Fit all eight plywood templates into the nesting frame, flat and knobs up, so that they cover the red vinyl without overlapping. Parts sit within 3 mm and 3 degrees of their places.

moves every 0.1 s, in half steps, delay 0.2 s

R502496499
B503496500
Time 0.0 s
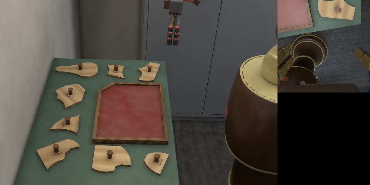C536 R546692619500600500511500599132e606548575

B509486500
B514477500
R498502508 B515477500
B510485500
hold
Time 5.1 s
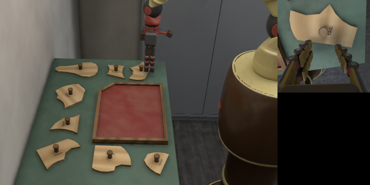C536 R524733636501600500511500599053e572576603

R451498506500498500500
R475526502
R496522498
hold
R505494497
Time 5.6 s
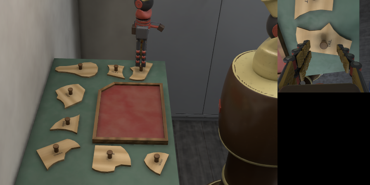C536 R515732637501600499511501599060e568578603

hold
R499502498
R499516498
R502532499
R503534498
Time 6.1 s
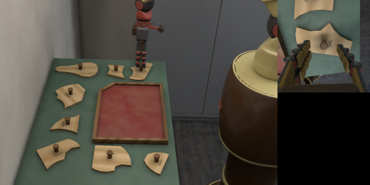C536 R515734637500600499511501599060e567580604

R503524498
R505510497
R503500498
hold
hold
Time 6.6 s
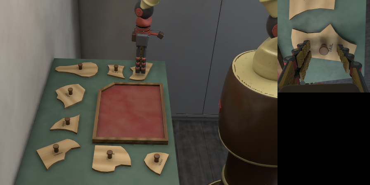C536 R515740637500600499511501599060e565583605

R501498497501500502460
R501498497501500502460
R503496498500500500460
hold
hold
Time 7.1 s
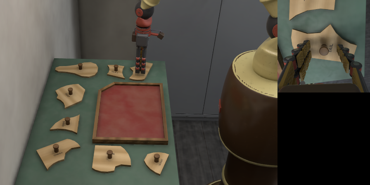C536 R515740637500600500511500599060e565583605

R501496497500500500460
R501496497500500500460
R502496499500500500460
R502498499500500500467
hold
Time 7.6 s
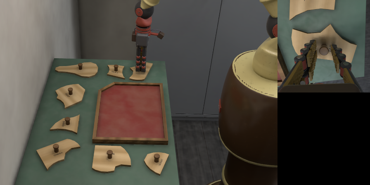C536 R515740637500600499511501599024e565583605

hold
hold
hold
hold
R503492498
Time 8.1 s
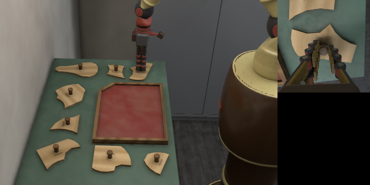C536 R515740637500600499511501599018e565584605

R503468498
R501440494500502500500
R502416474500508500500
R503412447500514500500
R502438412500528500500
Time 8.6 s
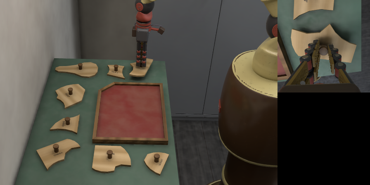C536 R515729635499600499513501599018e569576601

R500476385499540498500
R501496375499544498500
R501498375498546501500
R502498374498546501500
R504498372497546499500
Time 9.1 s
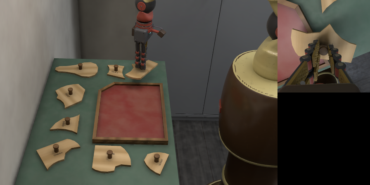C536 R515722606500600501547499588018e572566584

R502498374497546499500
R502498374497546502500
R502498374497548502500
R504498375497548499500
R502498376497546499500
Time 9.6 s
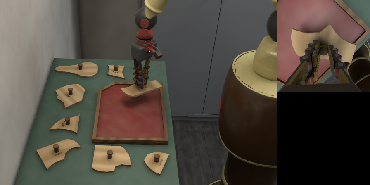C536 R515722572499600501580500560018e572564565

R501498375496544501500
R501498375496542501500
R502502381496536501500
R504522404498522501500
R503540433
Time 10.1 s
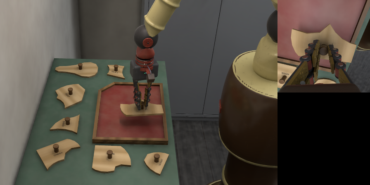C536 R515722538500600501597500524018e571565547

R501544466496502501500
R501536490
R503520501
hold
R503496501
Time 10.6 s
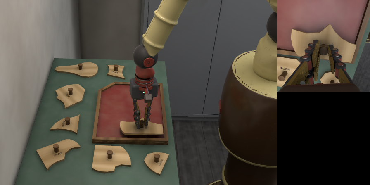C536 R515732529500600500598500520018e566572541

hold
hold
hold
R501496504
hold
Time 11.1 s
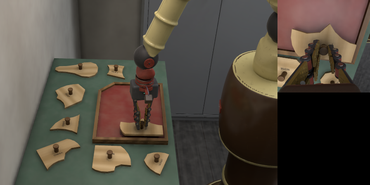C536 R515732529500600500598500521018e566572541

hold
R502496503
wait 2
R506498501502502499500
R507500500
R504502499502500499500
